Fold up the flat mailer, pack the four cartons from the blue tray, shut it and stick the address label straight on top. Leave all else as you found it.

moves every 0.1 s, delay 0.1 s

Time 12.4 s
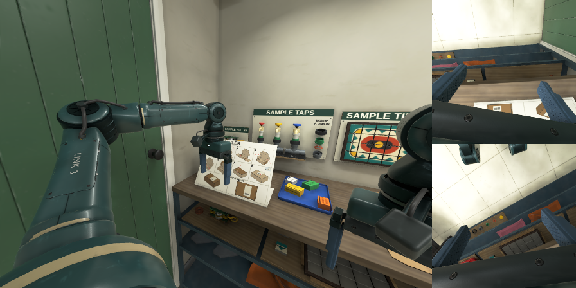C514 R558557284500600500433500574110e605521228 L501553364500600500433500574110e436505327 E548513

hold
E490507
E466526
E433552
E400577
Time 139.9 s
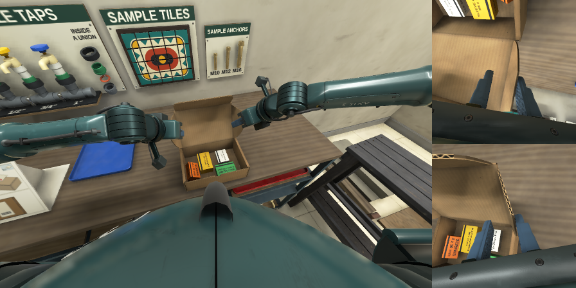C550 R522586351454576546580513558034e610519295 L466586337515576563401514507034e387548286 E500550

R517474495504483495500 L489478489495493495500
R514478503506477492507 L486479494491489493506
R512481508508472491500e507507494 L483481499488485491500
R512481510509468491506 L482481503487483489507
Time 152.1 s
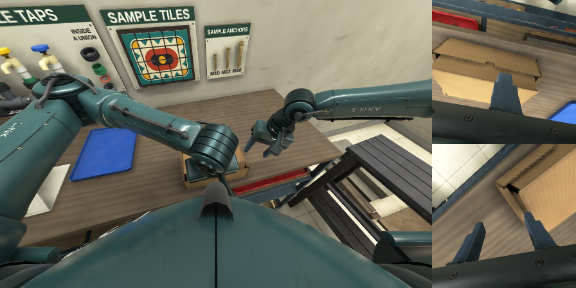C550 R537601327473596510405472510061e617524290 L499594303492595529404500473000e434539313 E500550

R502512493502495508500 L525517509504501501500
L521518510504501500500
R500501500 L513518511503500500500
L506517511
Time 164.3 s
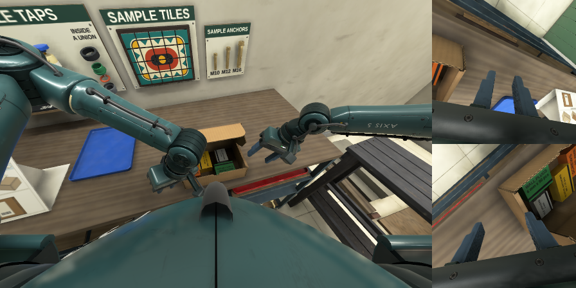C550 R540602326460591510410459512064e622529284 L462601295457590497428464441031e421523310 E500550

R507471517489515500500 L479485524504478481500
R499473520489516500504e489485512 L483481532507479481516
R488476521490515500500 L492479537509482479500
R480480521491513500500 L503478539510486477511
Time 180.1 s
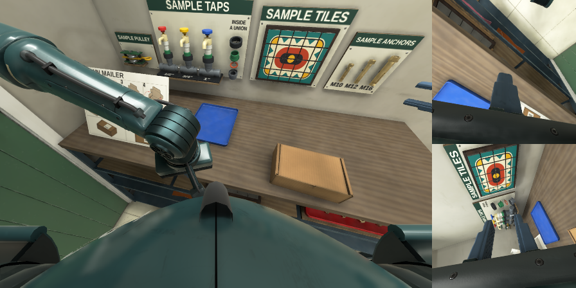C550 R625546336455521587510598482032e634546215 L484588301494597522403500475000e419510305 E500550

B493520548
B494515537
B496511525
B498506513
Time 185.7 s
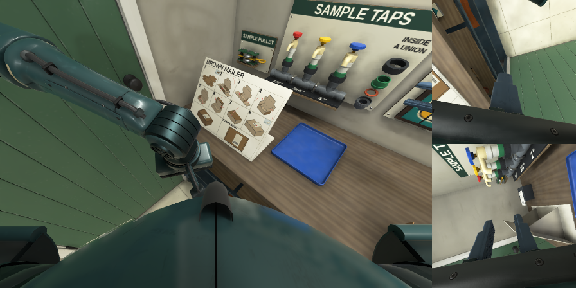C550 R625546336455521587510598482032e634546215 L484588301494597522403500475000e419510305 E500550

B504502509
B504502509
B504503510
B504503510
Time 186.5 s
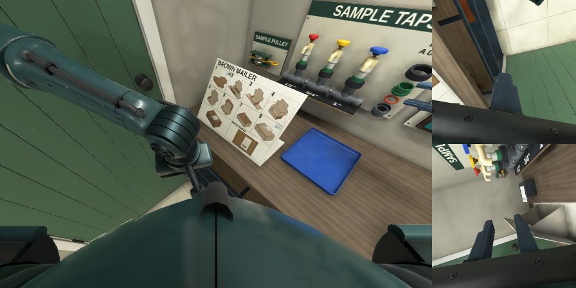C550 R625546336455521587510598482032e634546215 L484588301494597522403500475000e418510305 E500550

B503502508
B503502508
B503502508
B504502508
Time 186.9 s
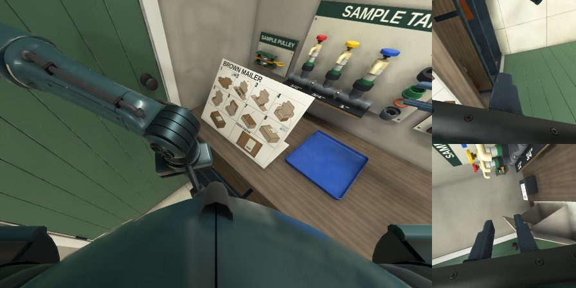C550 R625546336455521587510598482032e634546215 L484588301494597522403500475000e419510305 E500550

B504502507
B503502507
B502502506
B502502506
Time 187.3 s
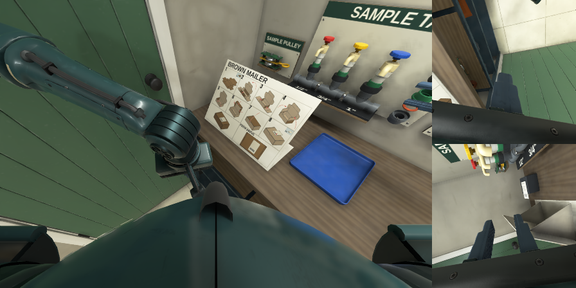C550 R625546336455521587510598482032e634546215 L484588301494597522403500475000e419510305 E500550

B503501505
B503501505
B502501504
B501501504
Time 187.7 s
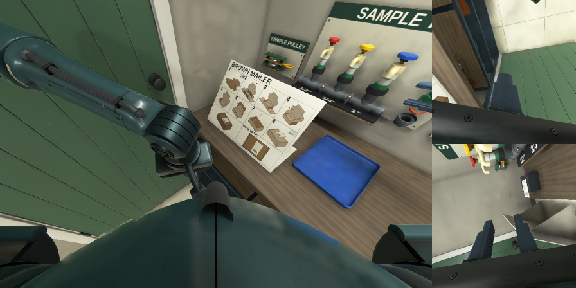C550 R625546336455521587510598482032e634546215 L484588301494597522403500475000e419510305 E500550

B501501504
hold
B501501502
hold
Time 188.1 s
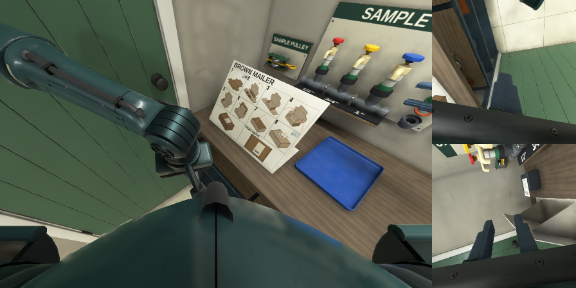C550 R625546336455521587510598482032e634546215 L484588301494597522403500475000e419510305 E500550

hold
B502500504
B507504516
B515509534
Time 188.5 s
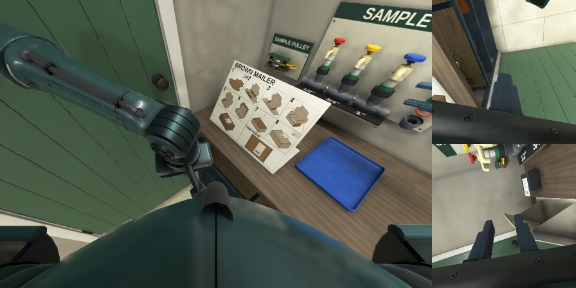C550 R625546336455521587510598482032e634546215 L484588301494597522403500475000e419510306 E500550

B521514550
B525516558
B524516556
B520512546
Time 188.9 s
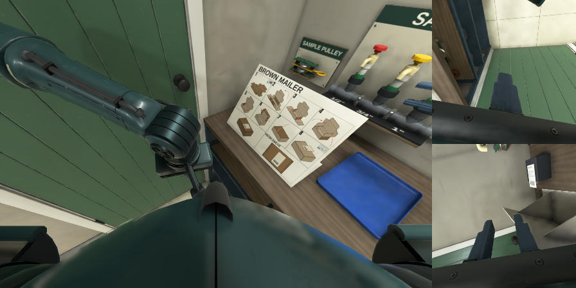C550 R625546336455521587510598482032e634546215 L484588301494597522403500474000e419510305 E500550

B512508530
hold
hold
hold
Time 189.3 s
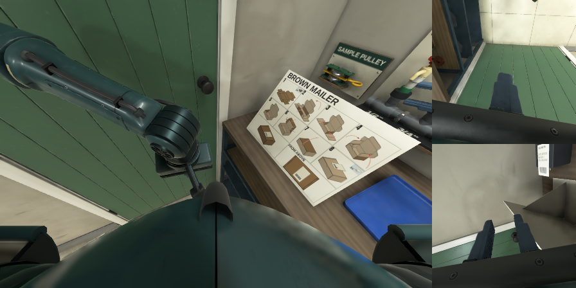C551 R625546336455521587510598481032e634546215 L484588301494597522403500475000e419510305 E500550

hold
hold
hold
hold
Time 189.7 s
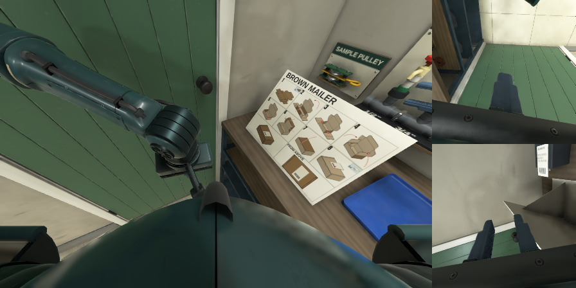C550 R625546336455521587510598482032e634546215 L484588301494597522403500475000e419510305 E500550

hold
R500502500 L500502500
R500507500e500507500 L500507500e500507500
R500513500e500514500 L500513500e500514500
R500519500e500519500 L500519500e500519500
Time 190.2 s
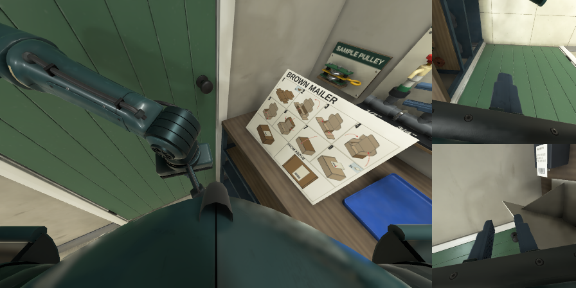C550 R625546336455521587510598482032e634545215 L484588301494597522403500475000e419509306 E500550

R500523500e500520500 L500523500e500522501
R500526500e500521499 L500526500e501524501
R500525500e500522500 L500525500e501524501
R500522500e500522500 L500522500e500522500
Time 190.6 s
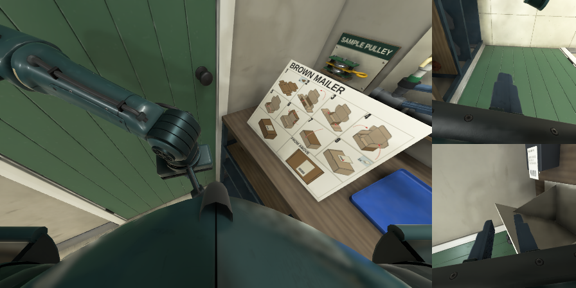C550 R625548336455521587510598481032e634545215 L484590301494597522403500475000e419510306 E500550

R500521500e500522500 L500521500e500521500
R500521500e500521500 L500521500e500521500
R500520500e500521500 L500520500e500520500
R500519500e500520500 L500519500e500519499
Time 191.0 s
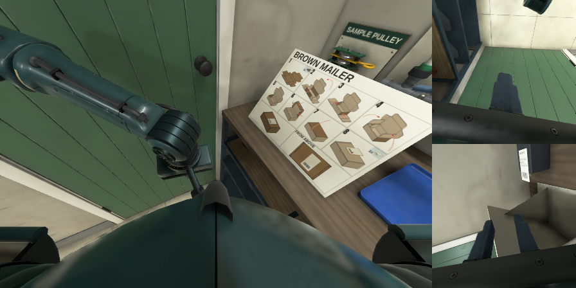C550 R625548336455521587510598482032e633545215 L484590301494597522403500474000e419510306 E500550

R500521500e500521500 L500521500e500521500
R500521500e500521500 L500521500e500521500
R500521500e500521500 L500521500e500521500
R500520500e500521500 L500520500e500521500
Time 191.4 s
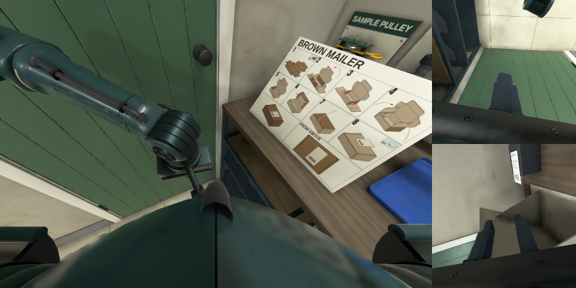C550 R625548336455521587510598482032e634545215 L484590301494597522403500474000e419510306 E500550

R500520500e500520500 L500520500e500520500
R500520500e500520500 L500520500e500520500
R500520500e500520500 L500520500e500520500
R500519500e500520500 L500519500e500520500
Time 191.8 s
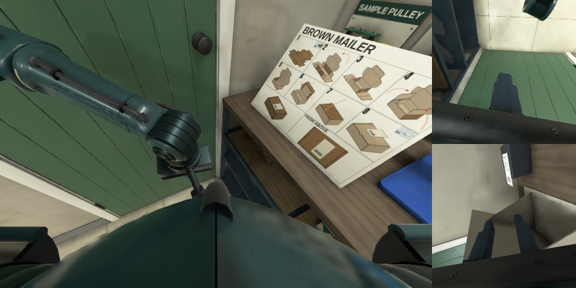C550 R625548336455521587510598482032e633545215 L484590301494597522403500474000e419510306 E500550

R500519500e500519500 L500519500e500519500
R500517500e500519500 L500517500e499518499
R500512500e501518501 L500512500e498515498
R500506500 L500506500
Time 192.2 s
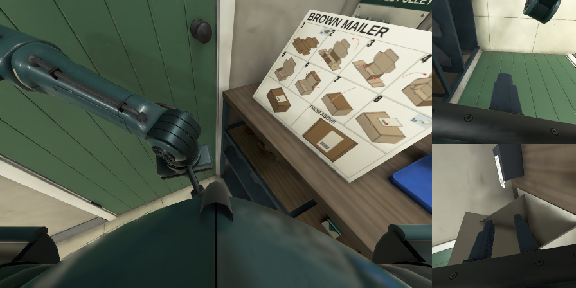C550 R625547336455521587510598482032e633545215 L484589301494597522403500475000e419510306 E500550

hold
L500500500
hold
hold
R497502509
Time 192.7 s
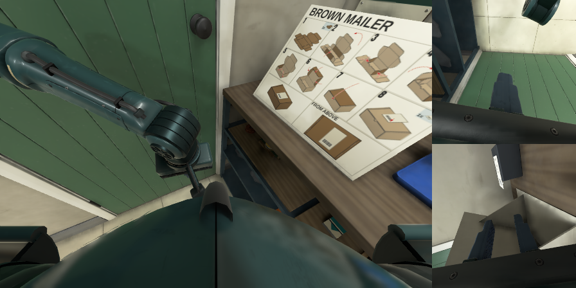C550 R625546336455521587510598482032e634546215 L484588301494597522403500474000e419510305 E500550

R493503520499499500500
R489505529
R488505532499499499500
R487506534498499499500
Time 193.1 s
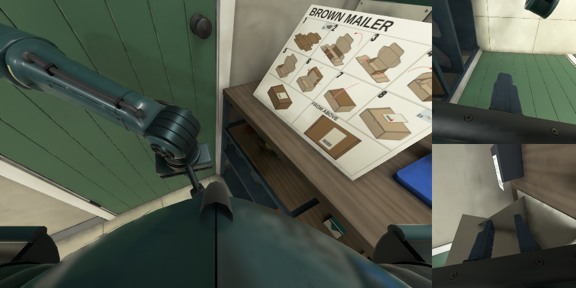C550 R623547343454522586510598481032e636543221 L484588301494597522403500475000e419510305 E500550

R486506535
R485506535498500499500
R485507534
R484508534498499499500
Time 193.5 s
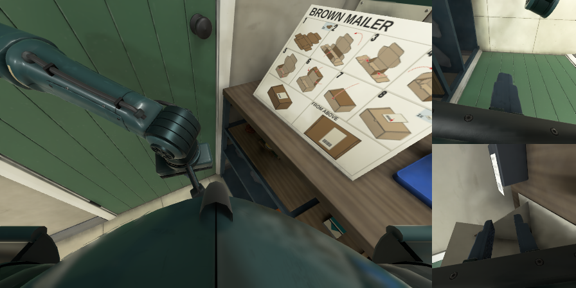C550 R616549358453524585512597479032e638537235 L484588301494597522403500475000e419510305 E500550

R484508534
R484508534498500499500
R484509532498501499500
R483509531498501499500
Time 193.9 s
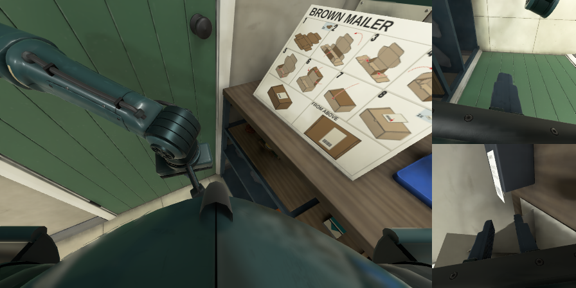C550 R609553372453527584513596476032e637532251 L484588301494597522403500475000e419510305 E500550

R484509529498501499500
R486507524
R490505518499500499500
R494503510
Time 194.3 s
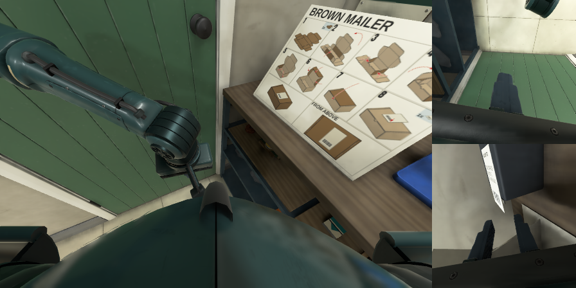C550 R603556384454530584514595473032e633530263 L484588301494597522403500475000e419510305 E500550

R498501504
hold
hold
hold
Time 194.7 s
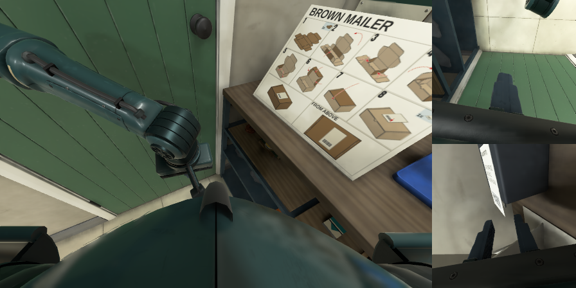C550 R601557387454531583515595473032e632530266 L484588301494597522403500475000e419510305 E500550

hold
R500500499
hold
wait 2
R497502507500501501500
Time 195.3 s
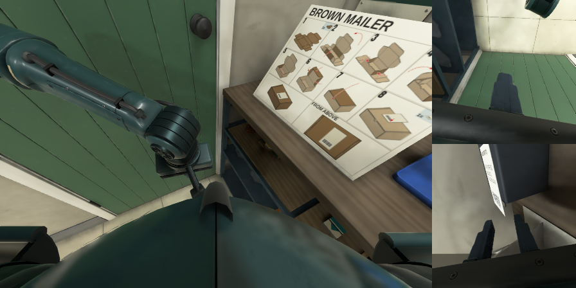C550 R601557387454531583515595473032e632530266 L484588301494597522403500475000e419510305 E500550

R492503515501502501500
R489505520
R490505519501501500500
R491504518
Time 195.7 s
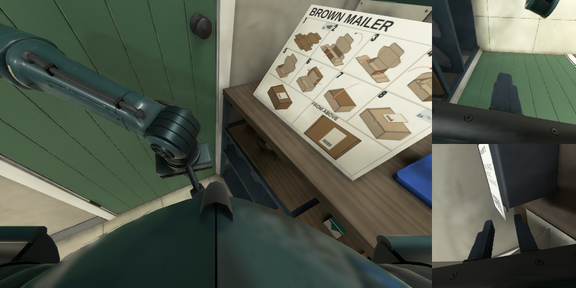C550 R598558393455530584514595474032e630531271 L484588301494597522403500474000e419510305 E500550

R492504515500501500486e491498517
R495502509
R499499503
hold
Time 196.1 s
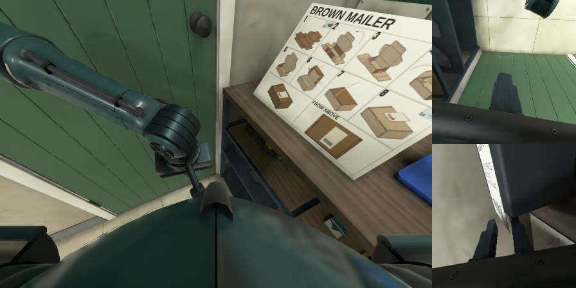C550 R595559398456530585514596474018e627530277 L484587301494597522403500475000e419510305 E500550

hold
R500500500500500500482
hold
hold
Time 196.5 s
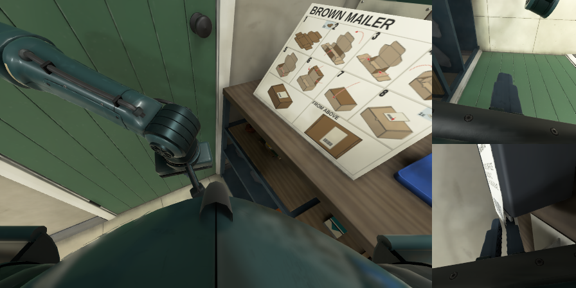C550 R595558398456530585514596474004e627530277 L484587301494597522403500475000e418510305 E500550

hold
hold
hold
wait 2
R502494502503500502500
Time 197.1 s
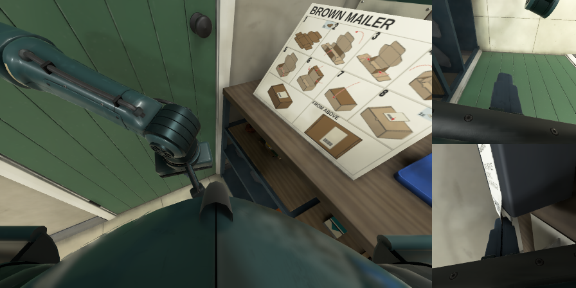C550 R595558398456530585513596474000e627530277 L484587301494597522403500475000e418510305 E500550

R505488503506500503500
R508485504507500503500
R508484503507500503500
R508483502508500504500
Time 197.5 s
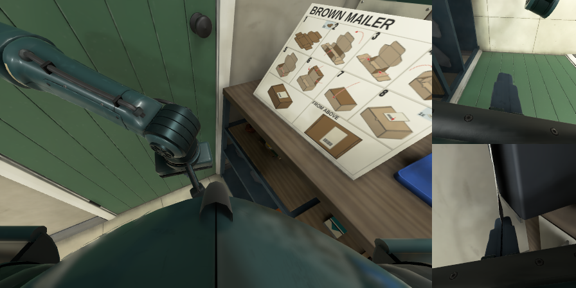C550 R597554399455523587510597480000e627532277 L484587301494597522403500475000e418510305 E500550

R508483502507500504500
R508484502506500503500
R507483502506500503500
R508483501506500503500
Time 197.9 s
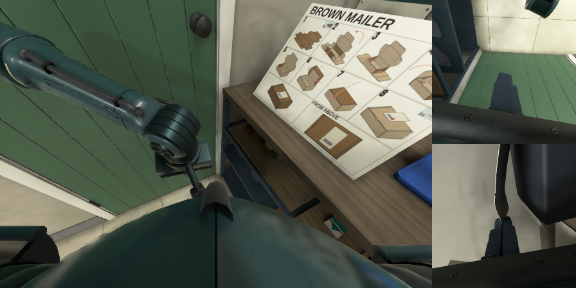C550 R600547400454512588505599490000e628536276 L484587301494597522403500475000e418510305 E500550

R507484499506500503500
R508485492505500502500
R509486483504500501500
R512486473503500501500
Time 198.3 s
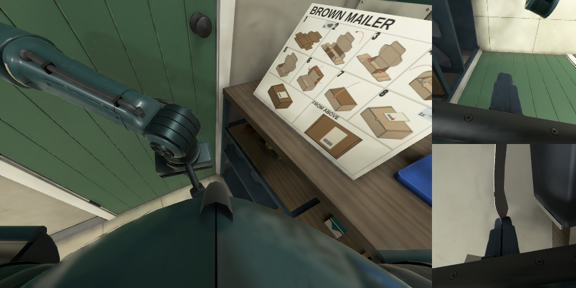C550 R603541399454503589501600498000e628537274 L484587301494597522403500475000e418510305 E500550

R512488470502500502500
R508494480501500501500
R502498493
hold
